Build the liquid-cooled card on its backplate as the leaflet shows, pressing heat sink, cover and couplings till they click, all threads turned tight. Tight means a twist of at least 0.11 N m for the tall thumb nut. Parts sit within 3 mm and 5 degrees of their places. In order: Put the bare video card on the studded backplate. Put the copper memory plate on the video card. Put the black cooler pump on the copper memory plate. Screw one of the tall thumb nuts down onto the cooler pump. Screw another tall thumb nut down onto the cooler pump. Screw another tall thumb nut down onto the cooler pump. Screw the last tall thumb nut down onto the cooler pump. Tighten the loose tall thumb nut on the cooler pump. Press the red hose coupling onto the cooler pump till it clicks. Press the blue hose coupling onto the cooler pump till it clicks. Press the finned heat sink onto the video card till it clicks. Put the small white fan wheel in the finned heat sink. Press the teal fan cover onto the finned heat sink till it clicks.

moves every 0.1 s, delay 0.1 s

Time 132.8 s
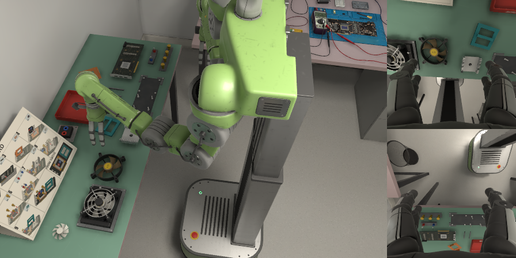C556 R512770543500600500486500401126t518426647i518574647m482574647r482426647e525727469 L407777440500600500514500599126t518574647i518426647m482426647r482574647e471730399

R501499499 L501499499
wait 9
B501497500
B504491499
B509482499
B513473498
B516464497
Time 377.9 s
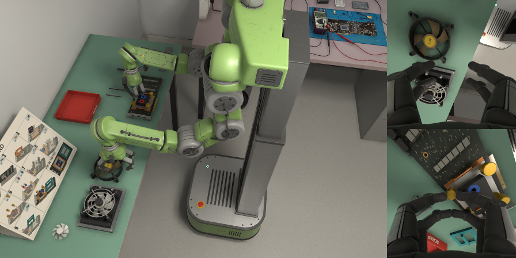C556 R424816519495600496563500422014t518485631i518515631m482506630r482494630e504763517 L422798409500600500600500506061t518538641i518462640m482461640r482539640e494763415

R498500506500537501500
R499500506500537501500t500508496i500487494m500490494r500509495
R501501507500538500500r500510494
R502501507500538500500t500509495i500486493m500489493r500511493
R502501506500537500500i500485492m500488492
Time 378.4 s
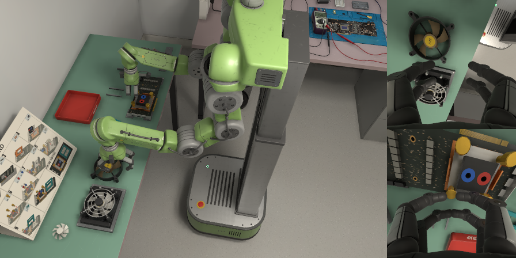C556 R423816522493600500498500400014t518485631i518515631m482506630r482494630e503764517 L422798409500600500600500506061t518538641i518462640m482461640r482539640e494763415

R503501506500537500500t500510494i500484491m500487492r500512492
R504501506500536500500
R504501504500530500500t500511494i500483490m500486491r500514491
R503501503500521500500
R503501502500512500500t501512493i500481489m500485490r500515490
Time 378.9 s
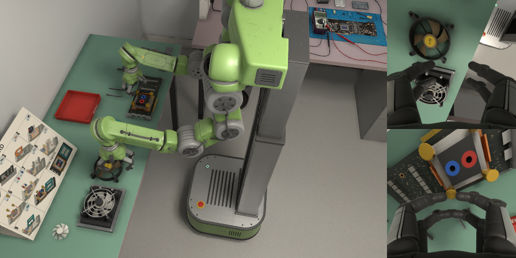C556 R424816525495600504437500422014t518485631i518515631m482505630r482494629e503765517 L422798409500600500600500506061t518538641i518462640m482461640r482539640e494763415

R502501501501505500500
hold
hold
R503501501500508500500
R504501501500515500500
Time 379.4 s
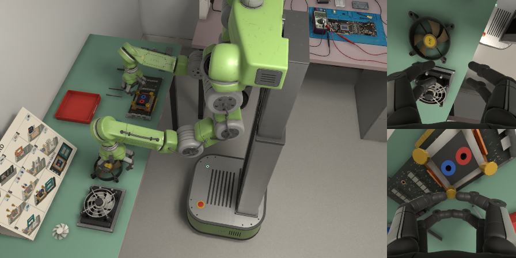C556 R424816526495600506429500430014t519485631i518515631m482505630r482494629e503766517 L422798409500600500600500506061t518538641i518462640m482461640r482539640e494763415

R504501501500517500500
R504501501500515500500
R503501500500510500500
R502501500500505500500
hold
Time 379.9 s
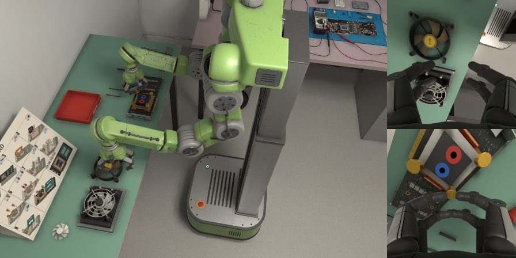C556 R425816526497600506414500450014t519485631i518515631m482505630r482494629e503766517 L422798409500600500600500506061t518538641i518462640m482461640r482539640e494763415

hold
R503501500500507500500
R504501501500514500500
R504501501500517500500
R504501501501516500500
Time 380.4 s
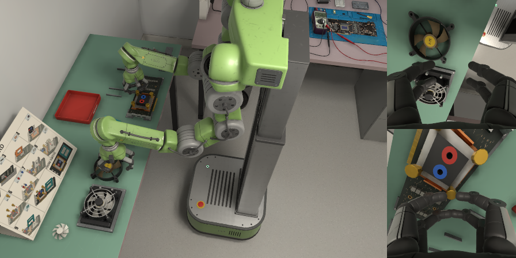C556 R426816526497600506408500460014t519485631i518515631m482505630r482494629e503766517 L422798409500600500600500506061t518538641i518462640m482461640r482539640e494763415

R503501500501510500500
R502501500500504500500
hold
hold
Rt500506496i500490495m500492495r500508495
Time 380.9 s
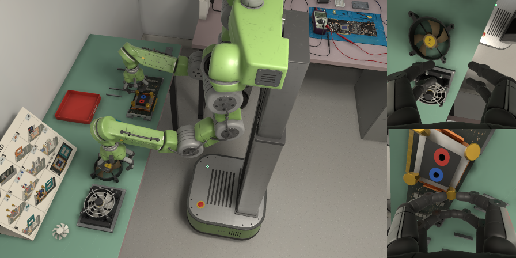C556 R426816526498600507403500475014t519485631i518515631m482505630r482494629e503767517 L422798409500600500600500506061t518538641i518462640m482461640r482539640e494763415

Rt500501500i500499500m500499500r500501500
Rt500499500i500501500m500501500r500499500
Rt500498500i500502500m500501500r500499500
Rt500497500i500503500m500502499r500498499
R501500501t500496500i500504500m500502499r500498499
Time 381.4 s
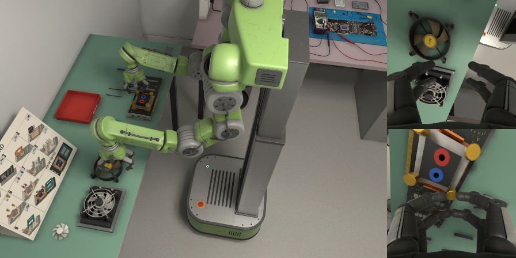C556 R426816526498600507403500475016t519484631i518516630m482507630r482493630e503767517 L422798409500600500600500506061t518538641i518462640m482461640r482539640e494763415

Rt500495500i500507500m500511500r500490500
Rt500498500i500505500m500511501r500490501
Ri500501500
Rt500501500i500498500r500496501
Ri500497500
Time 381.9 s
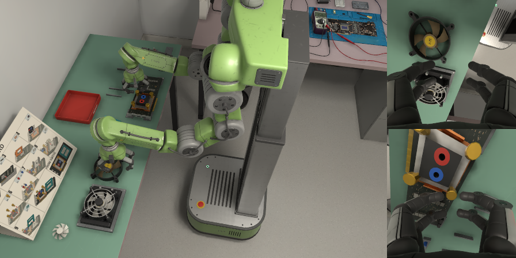C556 R426816527498600507403500475026t519480631i518521631m482518631r482483630e503767517 L422798409500600500600500506061t518538641i518462640m482461640r482539640e494763415

Rt500501500m500501500r500499500
Rr500499500
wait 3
R502485503
R503472510500498500500
R506475530500493500500
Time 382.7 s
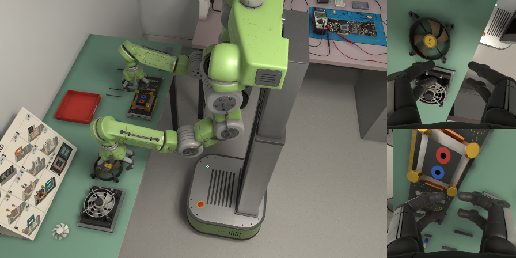C556 R426812528498600507403500475022t519481631i518519631m482519631r482481630e503766517 L422798409500600500600500506061t518538641i518462640m482461640r482539640e494763415

R508486549500489500500
R510495559500486499500
R511499562500485499500
R511499562501486500500e499493521
R510499562501486501500
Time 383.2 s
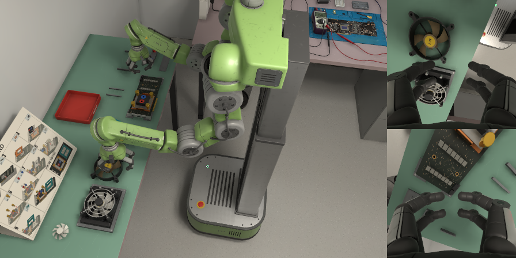C556 R431807556497600506412500453022t519481631i518519631m482519631r482481630e503763525 L422798409500600500600500506061t518538641i518462640m482461640r482539640e494763415

R510499561501485500500
R511499561501485500500
R511498561501486500500
R511500560501486500500
R509504555501487501500
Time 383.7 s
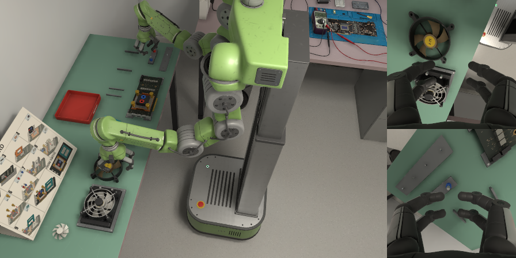C556 R436807590496600505428500431022t519481631i518519631m482519631r482481630e501758540 L422798409500600500600500506061t518538641i518462640m482461640r482539640e494763415

R508508546501489501500
R505513527501493500500
R502516509
R501511500
R500504498
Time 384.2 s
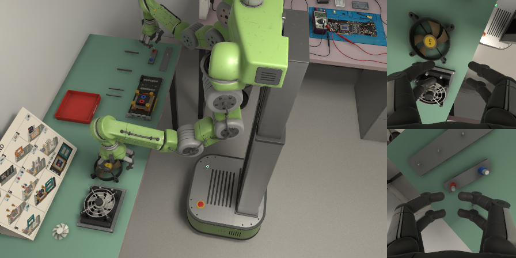C556 R439814607495600504438500421022t519481631i518519631m482519631r482481630e498754551 L422798410500600500600500506061t518538641i518462640m482461640r482539640e494763415

R500501498
R501501498
hold
hold
hold
hold
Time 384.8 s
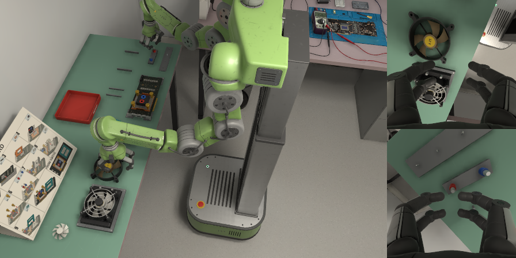C556 R439814607495600505438500421022t519481631i518519631m482519631r482481630e499755551 L422798409500600500600500506061t518538641i518462640m482461640r482539640e494763415

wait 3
R500505497
R499511496
R499514497
R500513499500499501500
R501508499
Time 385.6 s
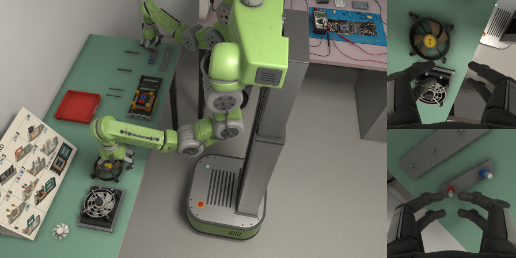C556 R439819606495600505438500421022t519481631i518519631m482519631r482481630e499755550 L422798409500600500600500506061t518538641i518462640m482461640r482539640e494763415

hold
R501499499500500500500
hold
Rt500503500i500497500m500497500r500503500
R501499500t500505500i500495500m500495500r500505500
Ri500495500m500495500
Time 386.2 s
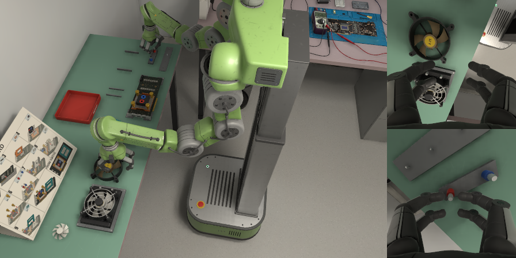C556 R439821606494600504439500421021t519482631i518519631m482519631r482481630e499756550 L422798409500600500600500506061t518538641i518462640m482461640r482539640e494763415

R501499500t500504500i500495500m500495500r500505500
Rt500503500i500495500m500495500r500505500
Rt500503500i500495500m500495500r500505500
Rt500503500i500495500m500495500r500505500
Rt500499500i500500499m500495500r500505500
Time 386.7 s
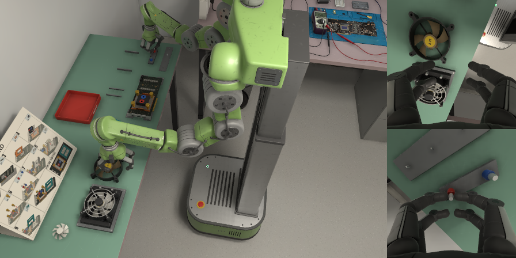C556 R439821606494600504439500421009t519487631i518512631m482511631r482489631e499756550 L422798409500600500600500506061t518538641i518462640m482461640r482539640e494763415

Ri500500499m500495500r500505500
Rt500502498i500497498m500499499r500501499
Rt500505497i500493497m500496497r500504497
Rt500508496i500489494m500492494r500508494
Rt500509495i500487493m500491494r500509494
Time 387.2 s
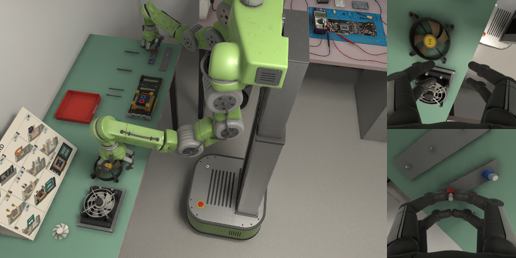C556 R439821606494600504439500421009t519487631i518512631m482507630r482493630e499756550 L422798409500600500600500506061t518538641i518462640m482461640r482539640e494763415

Rr500508495
hold
hold
R501487500
R501474498500499500500
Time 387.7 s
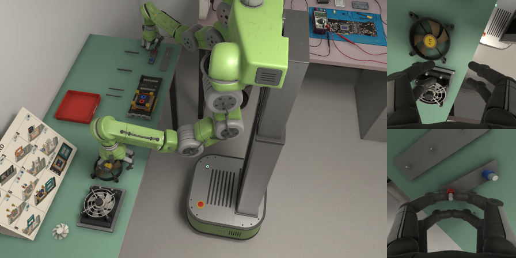C556 R439821606494600504439500421009t519487631i518512631m482506629r482494629e499756550 L422798409500600500600500506061t518538641i518462640m482461640r482539640e494763415

R500467489500494500500
R499467477500488500500
R499478464500481500500
R499491455499475499500
R498498451499472499500
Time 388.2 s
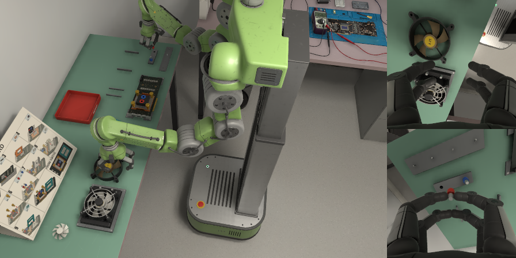C556 R438807594493600503458500409009t519487631i518512631m482506629r482494629e501756545 L422798409500600500600500506061t518538641i518462640m482461640r482539640e494763415

R497499451500471500500
R498500451499471500500
R499499451499472500500
R498499451499472500500
R498499451499472500500
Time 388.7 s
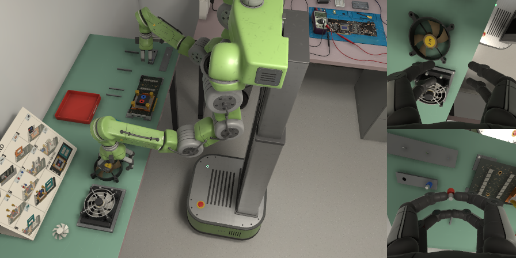C556 R436806568492600500511500401009t519487631i518512631m482506629r482494629e507760532 L422798409500600500600500506061t518538641i518462640m482461640r482539640e494763415

R498499452500472500500
R498499452500473500500
R498499452499473499500
R498499453499472500500
R499500452499472500500
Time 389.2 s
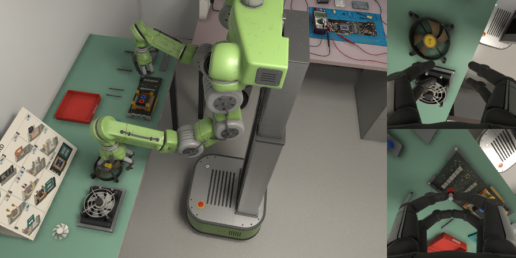C556 R435806541495600496560500420009t519487631i518512631m482506629r482494629e510760523 L422798409500600500600500506061t518538641i518462640m482461640r482539640e494763415

R499499452499472500500
R498498452499473500500
R498499452499473500500
R498500454499473500500
R498502458499475500500
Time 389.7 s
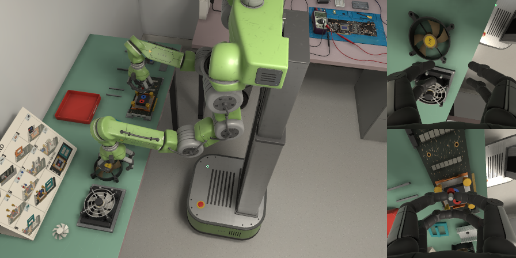C556 R434806517497600494590500457009t519487631i518512631m482506629r482494629e511759516 L422798409500600500600500506061t518538641i518462640m482461640r482539640e494763415

R499507472500483500500
R500512487500492501500
R501509496499498501500
R502504500
R501501501
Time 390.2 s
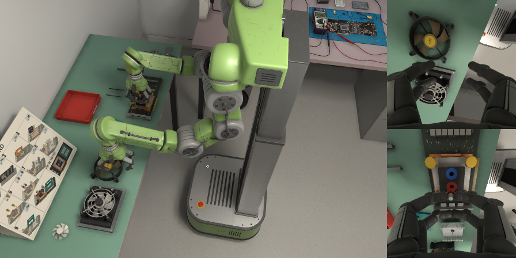C556 R433810503499600493598500482009t519487631i518512631m482506629r482494629e510760512 L422798409500600500600500506061t518538641i518462640m482461640r482539640e494763415

R501501501
hold
R501500500
hold
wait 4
R501500501
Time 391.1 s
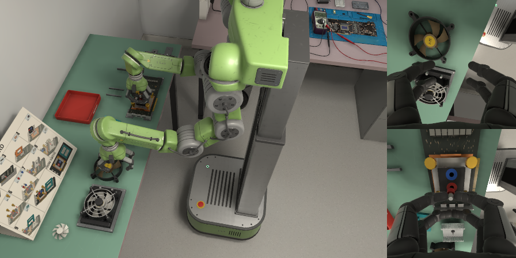C556 R433811504499600493598500482009t519487631i518512631m482506629r482494629e510760513 L422798409500600500600500506061t518538641i518462640m482461640r482539640e494763415

hold
R502500501
hold
R501499501
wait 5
R502500499
R503500499500499500500
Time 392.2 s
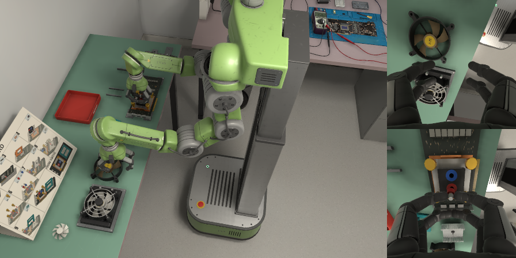C556 R433811504499600493598500482009t519487631i518512631m482506629r482494629e510760513 L422798409500600500600500506061t518538641i518462640m482461640r482539640e494763415

hold
R501500500
R500503500
R501504500
R501504501
